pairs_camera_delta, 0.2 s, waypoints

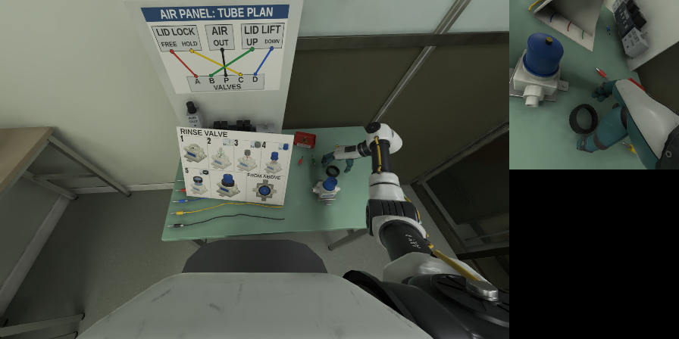R 370 -8 781, 1 56 83, -93 -30 21, 82, tips 15 -2 124, 24 95 125, 6 96 125, -10 40 66, -21 39 59. Base. Camera 1533, 0 -56 -83

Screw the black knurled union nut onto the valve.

position x=+0 y=+6 z=+9 rotation rx=+0.1 ry=+0.0 rz=+0.0 grip=-24 thumb thumb_x=+0 thumb_y=+12 thumb_z=+0 index index_x=+0 index_y=-12 index_z=+0 middle middle_x=+0 middle_y=-12 middle_z=+0 ring ring_x=+0 ring_y=+0 ring_z=+0 little little_x=+0 little_y=+0 little_z=+0 | base forward=+0 left=+0 turn_left=+0.0
